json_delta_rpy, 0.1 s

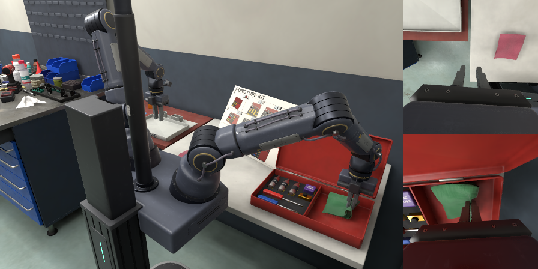R 443 -537 41, 0 0 -100, 8 -100 0, 3. L 332 329 183, 0 0 -100, 2 -100 0, 26. Base. Camera -520 -688 741, 67 59 -45, 65 -76 -2

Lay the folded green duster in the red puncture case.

{"right": {"position": {"x": 0.3, "y": -4.9, "z": -3.4}, "grip": 0.00}}
